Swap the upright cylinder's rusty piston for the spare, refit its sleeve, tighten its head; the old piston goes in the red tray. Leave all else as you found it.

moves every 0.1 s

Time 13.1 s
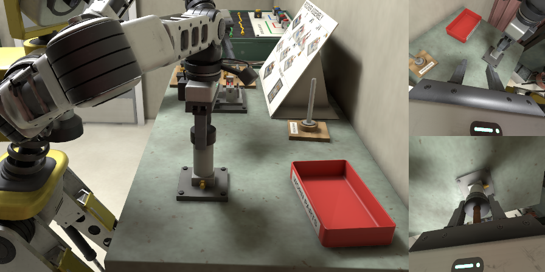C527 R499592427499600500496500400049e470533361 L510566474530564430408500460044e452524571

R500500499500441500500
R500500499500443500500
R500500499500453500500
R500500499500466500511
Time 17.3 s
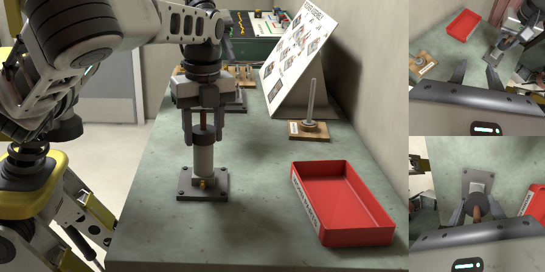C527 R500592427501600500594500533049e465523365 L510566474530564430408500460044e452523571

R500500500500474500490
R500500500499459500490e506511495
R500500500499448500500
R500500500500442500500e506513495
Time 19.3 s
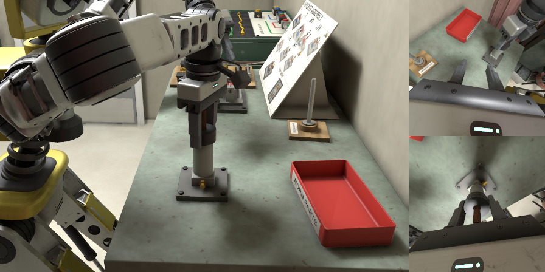C527 R499592427499600500463500407049e470533361 L510566474530564430408500460044e452523571

R500500499500441500500
R500500499500441500500e499500499
R500500499500443500500e499498500
R500500499500453500500
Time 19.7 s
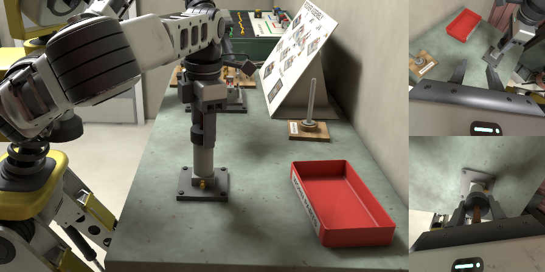C527 R499592427500600499545500411049e470533362 L510566474530564430408500460044e452524571

R500500499500466500511
R500500500500482500500
hold
hold
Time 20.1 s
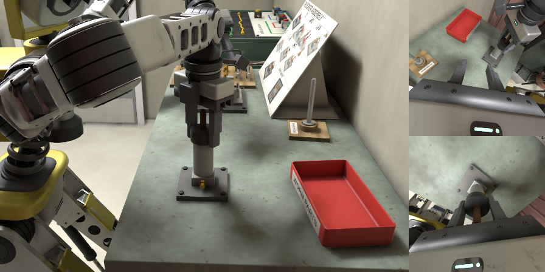C527 R499592427500600499571500430049e470534362 L510566474530564430408500460044e452524571

hold
hold
hold
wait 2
R500500500500506500500
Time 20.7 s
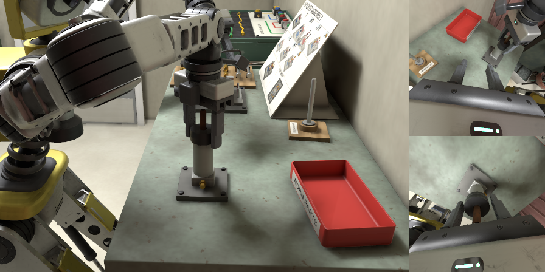C527 R499592427500600499571500429060e470534362 L510566474530564430408500460044e452524571

R500500500500515500500
R500500500500533500500
R500500500501550500500e495492501
R500500500500558500500
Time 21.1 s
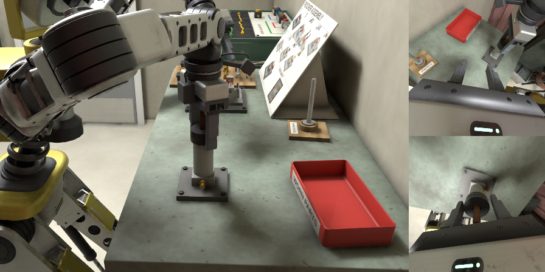C527 R500592427500600500533500406060e469531362 L510566474530564430408500460044e452524571

R500500500500560500500e495490503
R500500500500560500500
R500500500500561500500
R500500500500561500500e493487505
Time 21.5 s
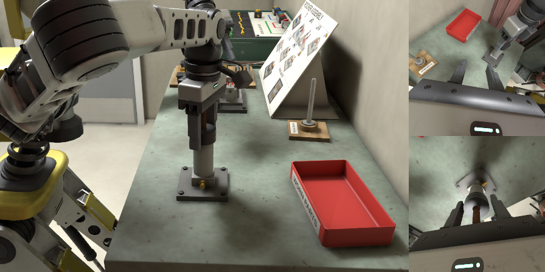C527 R499592427499600500448500415060e466526364 L510566474530564430408500460044e452524571

R500500500500560500500
R500500500500560500500e497495502
R500500500500560500500e499499500
R500500500500560500500e500501499
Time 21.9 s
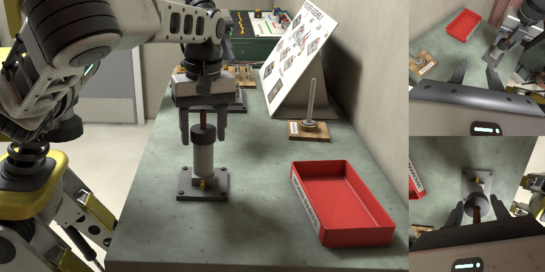C527 R500592427500600500401500486060e465523365 L510566474530564430408500460044e452524571

R500500500500560500500e500501499
R500500500500560500500e500499500
R500500500500561500500e501501499
R500500500500561500500e500499501
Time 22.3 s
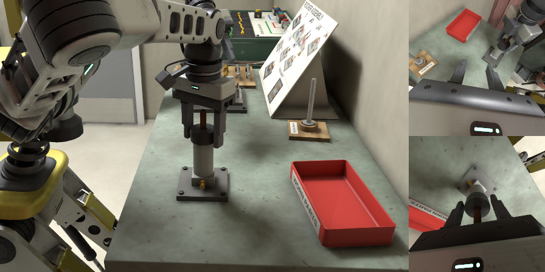C527 R500592427500600500426500567060e465523365 L510566474530564430408500460044e452523571

R500500500500560500500e500501500
R500500500500560500500e500500500
R500500500500560500500e500500501
R500500500500561500500e501501500
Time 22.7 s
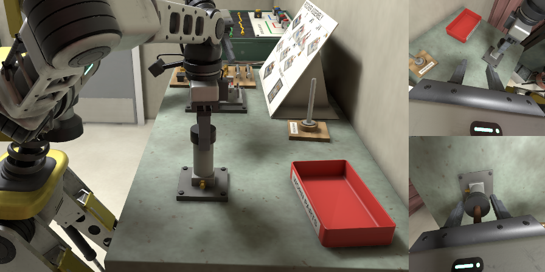C527 R500592427500600500505500600060e464523365 L510566474530564430408500460044e452523571

R500500500500561500500e500499501
R500500500500560500500e501500501
R500500500500558500500e500499502
R500500500500548500500e502502500
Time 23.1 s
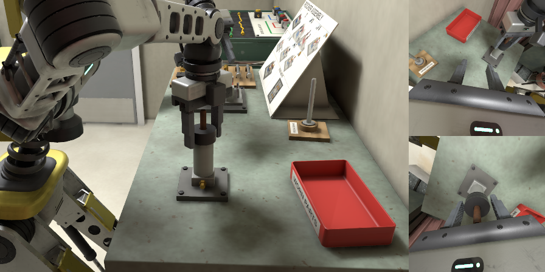C527 R500592427500600500580500561060e465523365 L510566474530564430408500460044e452523571

R500500500500535500460
R500500500500519500460e500501500
R500500500500504500460
R500500500500488500490
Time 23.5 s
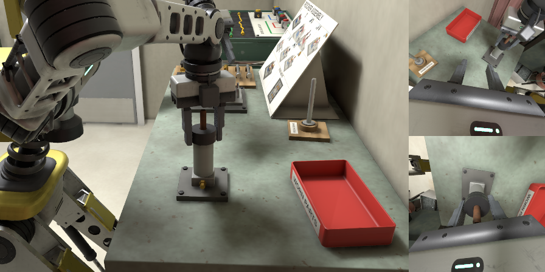C527 R500592427500600500595500532049e465523365 L510566474530564430408500460044e452524571

R500500500500474500490
R500499500500459500490e505510495
R500499500500448500500
R500499500500443500500e507513495
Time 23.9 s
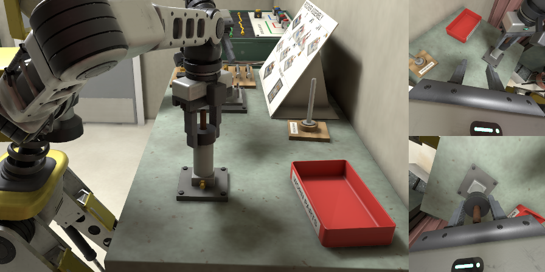C527 R500592427500600500564500577049e466527363 L510566474530564430408500460044e452524571

R500499500500441500500
R499499500499441500500e506512496
R499499500499441500500
R499498499500441500500
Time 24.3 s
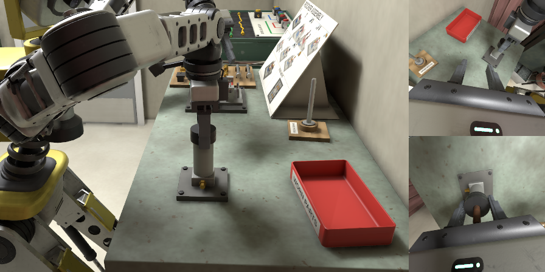C527 R500592427500600500484500599049e469532362 L510566474530564430408500460044e452524571

R499498499500441500500
R499498499500441500500
R500498499500441500500e499497501
R500498499500441500500
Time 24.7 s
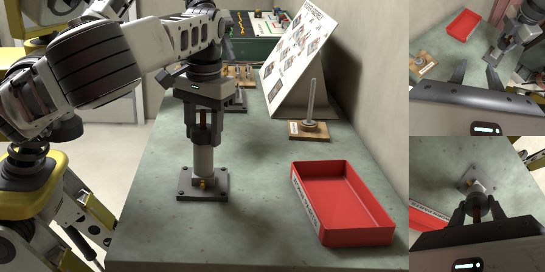C527 R500591427500600501414500552049e470533361 L510566474530564430408500460044e452524571

R500498499500441499500e498497500
R500498499500441499500
R500497499500441500500
R500497499500441500500e498497500
